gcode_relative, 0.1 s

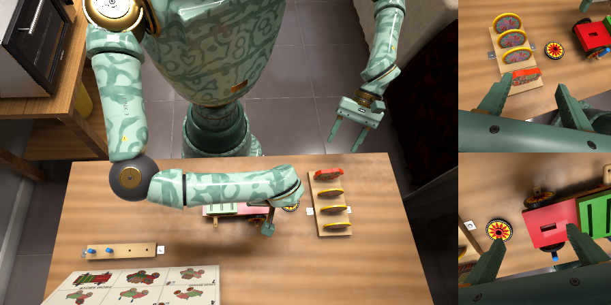R 461 -123 134, -7 4 -100, -57 -82 1, 84. L 449 156 170, 35 -61 -71, -86 -50 0, 60. Base. Camera 558 -325 885, -34 25 -91, 56 83 1

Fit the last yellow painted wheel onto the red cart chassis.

T1 G91 G1 X-0.5 Y12.6 Z-5.1 A-2.1 B-3.1 C-0.2 S83.8
